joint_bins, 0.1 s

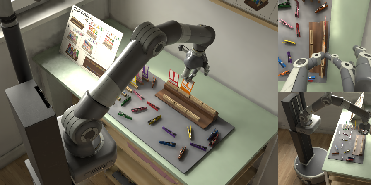R joints -1 44 13 78 -20 70 -20, 695 148 169, -3 15 -99, 98 21 0, 0, tips 0 -11 175, 30 97 176, 0 9 177, -30 95 176. Torso joints 731. Base. Camera -231 -852 1361, 38 61 -69, 84 -54 0

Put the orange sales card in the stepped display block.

122 128 124 127 123 128 134 0 128 128 128 128 128 128 128 128 128 128 128 128 128 128 128 128
